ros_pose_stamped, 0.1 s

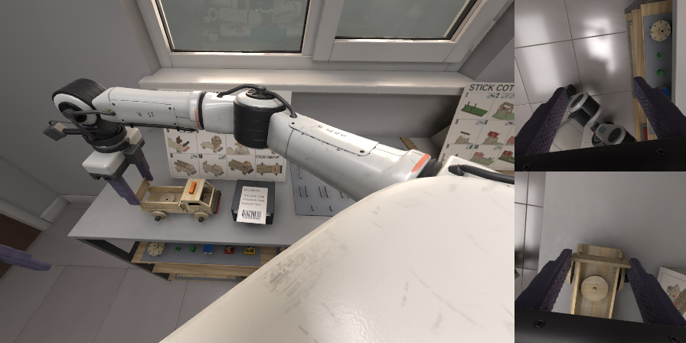R 557 78 98, 8 11 -99, 82 -57 0, 73. L 380 280 147, -1 1 -100, 82 -57 -1, 86. Base. Head -33 49. Camera 135 -43 498, 55 -36 -75, -55 -84 0
right_pose: {position: {x: 0.5573, y: 0.0784, z: 0.0975}, orientation: {x: -0.884, y: -0.463, z: -0.060, w: 0.033}}
right_gripper: {position: 0.0728}
left_pose: {position: {x: 0.3800, y: 0.2798, z: 0.1472}, orientation: {x: -0.887, y: -0.461, z: 0.003, w: 0.006}}
left_gripper: {position: 0.0865}
base: {forward: 0.0000, left: 0.0000, turn_left: 0.000}
head: {pan: -0.578, tilt: 0.850}

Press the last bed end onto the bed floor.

right_pose: {position: {x: 0.5573, y: 0.0784, z: 0.0925}, orientation: {x: -0.884, y: -0.463, z: -0.060, w: 0.033}}
right_gripper: {position: 0.0628}
left_pose: {position: {x: 0.3800, y: 0.2795, z: 0.1471}, orientation: {x: -0.887, y: -0.461, z: 0.003, w: 0.006}}
base: {forward: 0.0000, left: -0.0001, turn_left: 0.000}
